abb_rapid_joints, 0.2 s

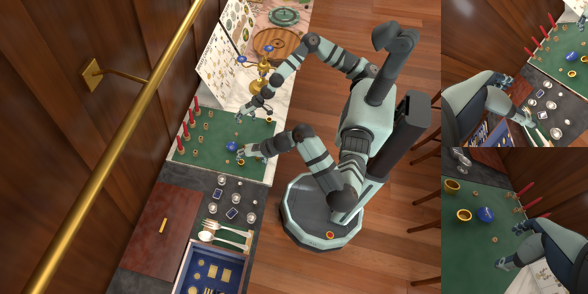R joints 112 10 56 91 37 10 -36, 557 23 128, 1 0 -100, 87 49 1, 66, tips 12 -1 105, 20 78 106, 5 79 105, -9 34 55. L joints 170 70 47 115 84 -11 -50, 424 370 354, 0 0 -100, -100 -1 0, 81, tips 13 10 103, 18 -89 104, 3 -89 105, -11 -90 102. Torso joints 716. Base. Camera 298 975 1344, 22 -51 -83, -93 -36 -2
T_ROB_R: MoveAbsJ [111.7,9.8,56.0,91.5,36.8,9.9,-36.1], vmax, fine, tool0;
T_ROB_R: g_MoveTo 66.5;
T_ROB_R: Set_thumb [12.1,-0.6,104.5];
T_ROB_R: Set_index [19.9,78.4,105.7];
T_ROB_R: Set_middle [5.4,78.5,104.9];
T_ROB_R: Set_ring [-8.6,33.9,55.0];
T_ROB_L: MoveAbsJ [170.3,70.3,47.4,114.7,83.5,-11.3,-50.1], vmax, fine, tool0;
T_ROB_L: g_MoveTo 80.6;
T_ROB_L: Set_thumb [12.6,10.3,103.3];
T_ROB_L: Set_index [17.7,-89.0,104.3];
T_ROB_L: Set_middle [3.4,-89.5,105.3];
T_ROB_L: Set_ring [-10.5,-90.1,102.1];
Set_torso [716.4];
Set_base [0.0,0.0,0.0];

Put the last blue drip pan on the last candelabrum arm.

T_ROB_R: MoveAbsJ [106.0,-0.6,55.5,77.8,34.3,7.1,-37.9], vmax, fine, tool0;
T_ROB_R: g_MoveTo 66.3;
T_ROB_R: Set_index [19.9,78.6,105.7];
T_ROB_R: Set_middle [5.3,78.7,104.9];
T_ROB_R: Set_ring [-8.6,33.9,54.5];
T_ROB_L: MoveAbsJ [170.3,70.2,47.4,114.7,83.5,-11.3,-50.0], vmax, fine, tool0;
